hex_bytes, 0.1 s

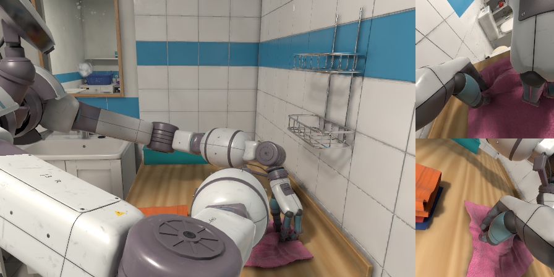R 93 521 783, 1 100 1, 33 -1 94, 9, tips 22 41 154, 30 70 156, 5 69 155. L 237 521 791, 0 100 -1, -41 1 91, 5, tips 21 -39 154, 30 -63 155, 6 -65 155. Base. Camera 543, 0 26 96, 100 -1 0

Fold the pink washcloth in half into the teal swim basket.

800800800800800800FF88008008008008008007FF7F2803804803801800800800FFF7FA7DA7F78008008008007ED800800800800
